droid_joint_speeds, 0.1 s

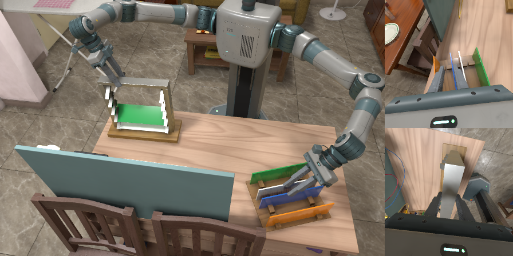R joints 115 40 -100 58 -56 104 -87, 680 -331 333, -11 33 -94, -94 -34 -1, 44. L joints 93 61 -91 69 -64 63 -50, 756 464 159, 42 -46 -78, -78 -62 -6, 29. Torso joints 603. Base. Camera 1347 416 1110, -56 -33 -76, -47 88 -4

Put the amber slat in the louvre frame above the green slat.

[0.00, 0.00, 0.00, 0.00, 0.00, 0.00, 0.00, 0.74, -0.09, -0.41, 0.11, -1.24, 0.22, 0.57, -0.69, 0.78, 0.000, 0.000, 0.000, 0.00]
